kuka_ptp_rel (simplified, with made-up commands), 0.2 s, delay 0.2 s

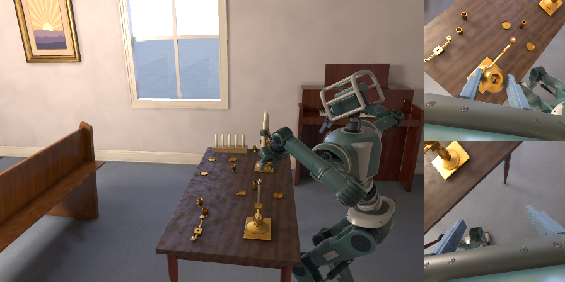R joints 74 109 -44 133 -76 87 29, 308 -397 281, 41 0 -91, 1 -100 0, 110. L joints 82 129 -46 125 -47 85 -22, 237 411 342, 49 -29 -82, -50 -86 1, 44. Torso joints 295. Base. Camera -429 1533 930, 61 -71 -34, -76 -64 -3

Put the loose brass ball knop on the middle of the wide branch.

L: PTP_REL {A1 0.97, A2 1.25, A3 -4.60, A4 2.37, A5 -1.90, A6 -3.11, A7 -1.39}
L: GRIP(33.6)
